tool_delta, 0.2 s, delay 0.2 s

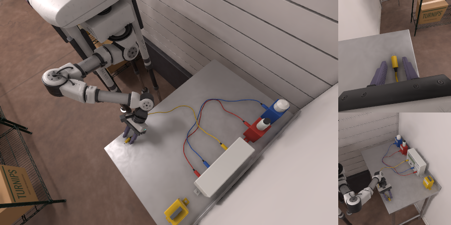R -278 787 234, -52 66 -54, -73 -1 69, 40. Base. Camera 803, -9 90 42, 100 10 0

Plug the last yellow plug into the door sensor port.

R499500501499500499461
